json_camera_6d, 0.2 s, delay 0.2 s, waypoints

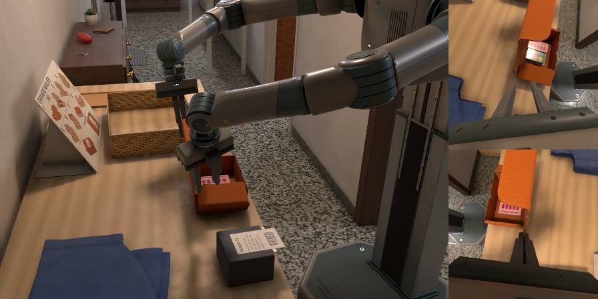R -128 -52 1540, 14 98 12, -98 15 -9, 2. L -45 85 1246, -1 63 77, 85 -40 34, 42. Base. Camera 788, 0 -89 -45
{"right": {"position": [-0.128, -0.052, 1.540], "rotation": [0.109, 0.102, -0.989, -0.984, 0.154, -0.092], "gripper": 0.002}, "left": {"position": [-0.045, 0.085, 1.246], "rotation": [-0.524, -0.663, 0.536, 0.852, -0.401, 0.337], "gripper": 0.042}, "base": [0.000, 0.000, 0.000]}

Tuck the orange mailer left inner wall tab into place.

{"right": {"position": [-0.128, -0.052, 1.540], "rotation": [0.113, 0.105, -0.988, -0.983, 0.155, -0.096], "gripper": 0.000}, "left": {"position": [-0.018, 0.085, 1.247], "rotation": [-0.776, -0.523, 0.353, 0.629, -0.593, 0.502], "gripper": 0.053}, "base": [0.000, 0.000, 0.000]}
